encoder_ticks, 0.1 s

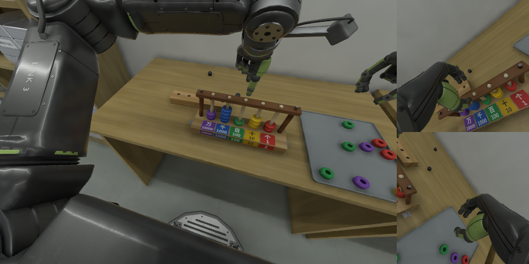R joints 95 63 -63 93 90 -83 6, 515 -321 1001, 3 1 -100, 90 43 3, 32, tips 15 24 124, 24 70 125, 6 70 125, -10 40 66, -22 39 59. L joints 118 16 -90 102 76 -87 85, 475 -20 997, 8 -1 -100, -100 1 -8, 44, tips 15 -17 125, 24 -77 125, 6 -76 126, -10 -41 65, -22 -40 59. Torso joints 261. Base. Camera 94 20 1224, 60 18 -78, 29 -96 0
3131,2767,1326,3111,3073,1107,2113,32,15,24,124,24,70,125,6,70,125,-10,40,66,-22,39,59,3390,2235,1019,3205,2915,1053,3017,44,15,-17,125,24,-77,125,6,-76,126,-10,-41,65,-22,-40,59,261,0,0,2048

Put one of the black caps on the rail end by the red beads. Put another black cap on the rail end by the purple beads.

3131,2767,1326,3110,3073,1107,2112,32,15,23,124,24,70,125,6,70,125,-10,40,67,-21,39,59,3394,2234,1024,3196,2920,1049,3008,44,15,-17,125,24,-77,125,6,-76,126,-10,-41,65,-21,-40,59,261,0,0,2048
